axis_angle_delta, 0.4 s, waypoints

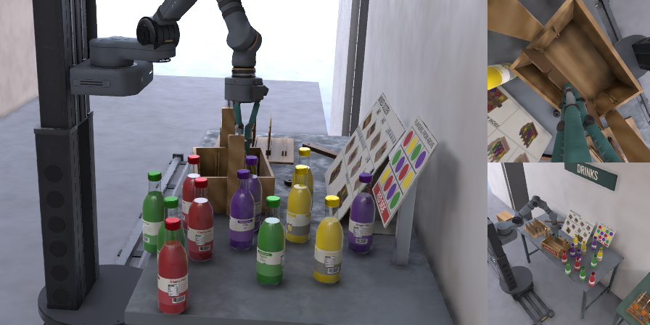R 497 -314 122, 2 -13 -99, -99 -16 0, 7. Base. Camera 621 -2045 660, -7 95 -31, 100 8 3

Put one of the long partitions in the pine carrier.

position: 0.1 0.0 -3.4; rotation: -0.32 -0.93 0.17 0.1; gripper: 0.1
